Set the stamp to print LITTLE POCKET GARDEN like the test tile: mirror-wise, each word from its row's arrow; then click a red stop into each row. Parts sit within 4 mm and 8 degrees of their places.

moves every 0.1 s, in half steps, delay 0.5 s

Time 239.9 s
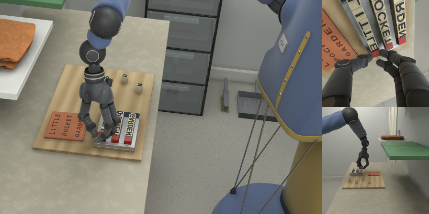C537 R481771566510597479586480452012t500482676i515519678m485513676e506647683

Rt500503499i500495499
Rt500499500i500499500
Rt500498500i500501500m500502500
Rt500497500i500503500m500503500
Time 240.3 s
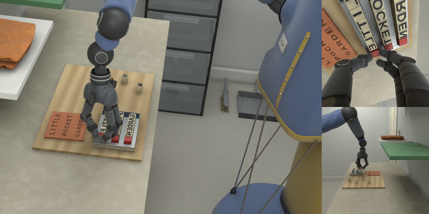C537 R482772565504598480587486452012t500482676i515519678m485513676e508644681

Rm500503500
hold
Ri500503500
hold
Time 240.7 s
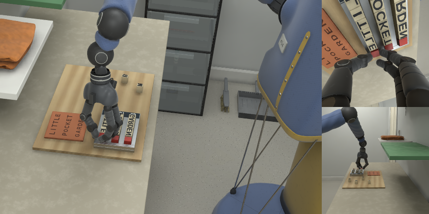C537 R482772565504598480587486452013t500481676i515520679m485513676e508644681

R503492499i500503500
R504484499i500504500
R506478500502500501500
R511478499507498498500t500499500i500500501m500503501
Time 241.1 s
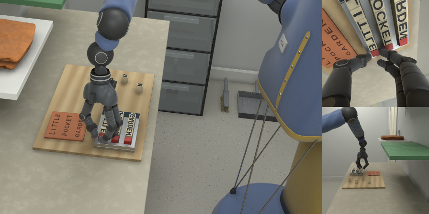C537 R482772565504598480587486452017t500478676i515520678m485516676e508644681

R520484496514494494500i500498500m500504501
R530492492524492491500t500499500i500498500m500504501
R530498492524492491500m500503502
R523500493519494493500t500499500m500502501
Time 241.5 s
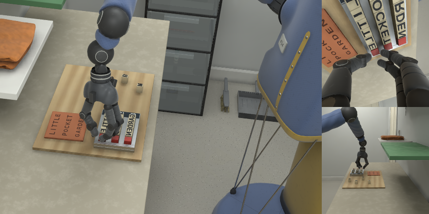C537 R482770566504598480587486452019t500478676i515523678m485517676e508644681

R515504498512496495500
R508512500
R502516501
R501516498t500499501
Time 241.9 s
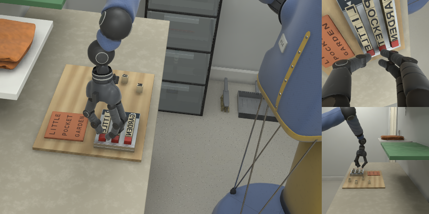C537 R487768565509599492588488454021t500477676i515522678m485520677e510640673

R503518497
R505518497
Rt500496503
Rt500495503
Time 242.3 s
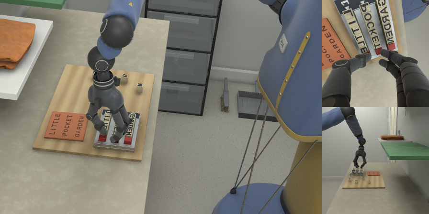C537 R489769565512599499589488455022t500478675i515522678m485521678e512639664

Rt500494503
hold
Rt500493504
R505508497t500482504i500508500m500509500
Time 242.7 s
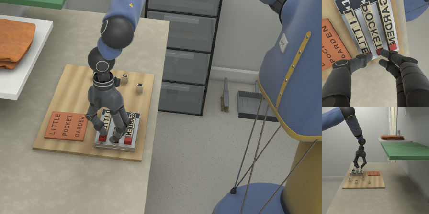C537 R488770566511599499589490455020t500480675i515522678m485522678e512639663

R503492499t500470503i500517500m500518500e501498503
R500478500t500466502i500517500m500517500e505490506
R499468502t500470500e506486506
R503448505t500492499m500505500e511474512
R507422511t500508499e519458520
R513406527499500502500t500513499e523448534
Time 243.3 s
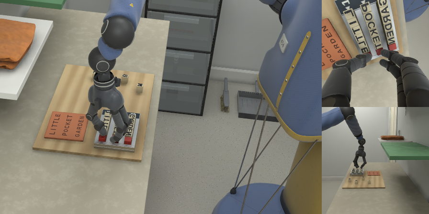C537 R489769565511599499589490455027t500476676i515526678m485526678e512639663

R516404551e526442556
R522416576501500504500
R526438598501500504500t500502500
R530466612503500505500
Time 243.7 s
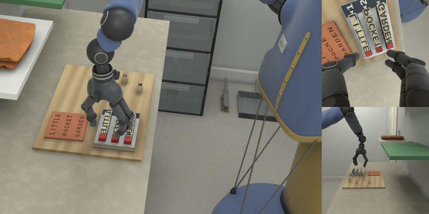C537 R488761566512599499589488455071t500446677i515540678m485540678e514635665

R531486616503500505500e521480607
R531496614503500505500e524484606
R531500614503500505500e524490606
R531498610503500505500e525496602
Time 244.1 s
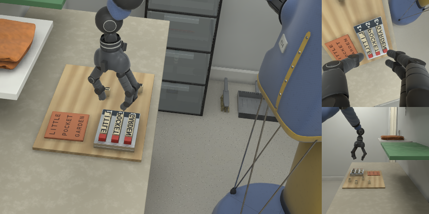C537 R492743579509600498589491456061t500457676i515540678m485540678e520622678

R526498598e526498592
R522500576501500503500
R514498548
R509498524
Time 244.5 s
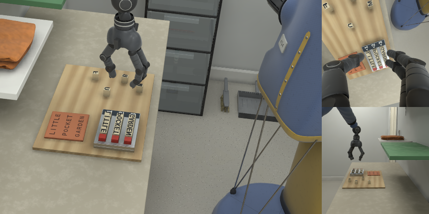C537 R498740604505600498589495455060t500458676i515540678m485540678e525616702

hold
R502500501502500501500
R503498499
hold
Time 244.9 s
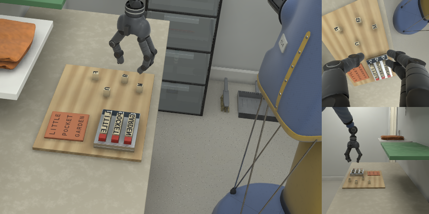C537 R503740623502600498590498455060t500458676i515540678m485540678e531615722

hold
hold
hold
R503498499
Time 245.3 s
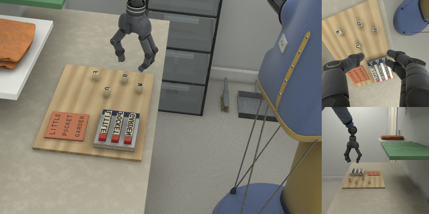C537 R503740625501600499590498455060t500458676i515540678m485540678e532616725

hold
hold
hold
hold
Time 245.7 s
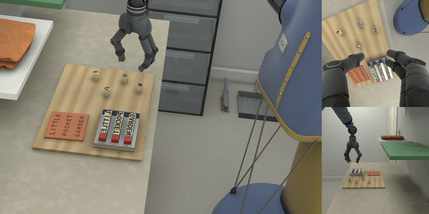C537 R503740625501600499589498455060t500458676i515540678m485540678e532615725

hold
hold
hold
hold
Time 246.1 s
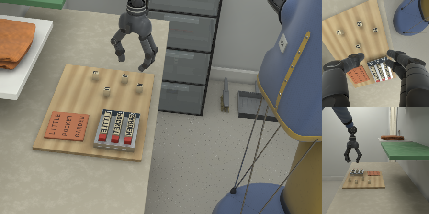C537 R503740625501600499590498455060t500458676i515540678m485540678e532615725

done
